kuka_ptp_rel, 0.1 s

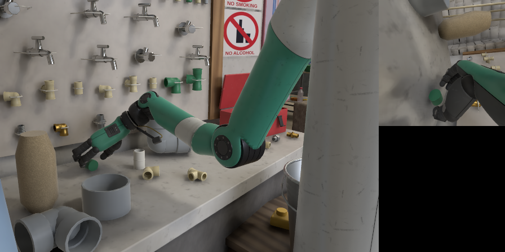R joints -44 20 81 46 -69 -118, 471 577 44, 44 55 -71, -79 62 0, 60, tips 21 18 153, 30 98 155, 6 98 154. Camera -595 178 428, 97 8 -24, 8 -100 1

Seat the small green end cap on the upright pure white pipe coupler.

PTP_REL {A1 -0.03, A2 0.10, A3 -0.90, A4 0.23, A5 0.57, A6 -0.61}
GRIP(60.2)
